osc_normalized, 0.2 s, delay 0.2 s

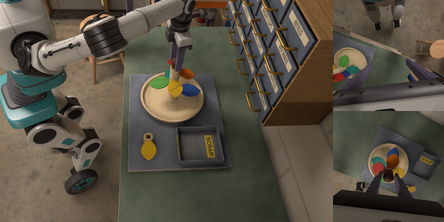R 492 -362 1038, -1 0 -100, -24 -97 0, 44. L 440 -28 1103, 0 0 -100, 0 100 0, 128. Camera 37 -935 1762, 34 46 -82, 84 -54 5

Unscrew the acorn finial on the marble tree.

[-0.001, 0.002, 0.000, -0.001, 0.001, -0.662, 0.31, 0.000, 0.000, 0.000, 0.000, 0.000, 0.000, -1.00]
